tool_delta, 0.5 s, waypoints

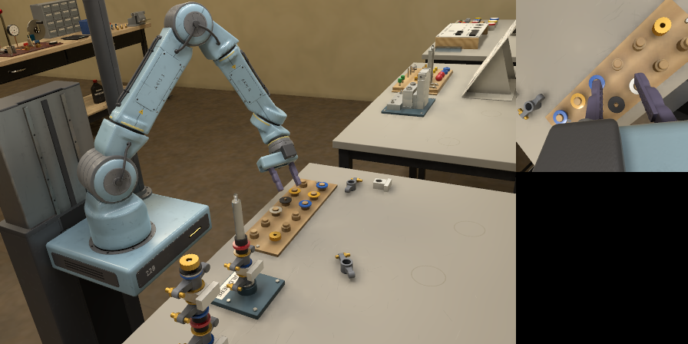R 50 574 1128, 30 74 -59, -89 0 -45, 42. Base. Camera 666, -4 43 90, 100 9 0

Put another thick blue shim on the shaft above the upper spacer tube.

R466463504504500495500
